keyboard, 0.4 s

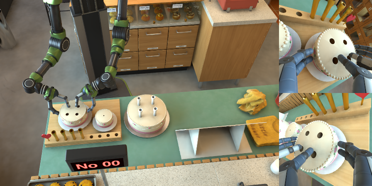R -491 1274 913, 53 72 -45, -84 40 -36, 63, tips 0 -41 145, 12 40 147, -12 40 147. L -363 1273 924, -43 72 -54, -90 -40 19, 63, tips 0 41 146, 12 -40 147, -12 -40 147. Base. Camera 2169, -1 78 63, 100 1 0

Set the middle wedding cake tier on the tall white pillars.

R> d16 f1 w2 x8 L> a16 f2 s1 x9
